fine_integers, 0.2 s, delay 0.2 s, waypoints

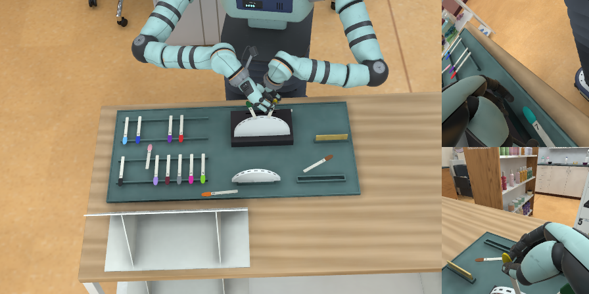R 488 74 194, -22 66 -72, 96 29 -2, 0, tips 14 35 103, 18 46 102, 3 46 102. L 373 41 48, -2 24 -97, -10 96 24, 42, tips 13 -2 99, 12 -77 100, 5 -37 62. Base. Camera 1625 192 1605, -56 -14 -82, -17 98 -6
48822,7407,19392,-14676,-19601,-5740,0,1388,3497,10309,1777,4650,10181,322,4603,10225,37268,4093,4818,1628,-31051,-3840,4176,1275,-234,9881,1238,-7675,9968,535,-3666,6193,0,0,0

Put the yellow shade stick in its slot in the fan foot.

48828,7407,19297,-14647,-19645,-5731,91,1443,3947,10132,1778,4448,10077,355,4427,10138,37281,4303,4283,1616,-31119,-3772,4201,1261,-160,9913,1270,-7599,9876,535,-3683,6076,67,5,6
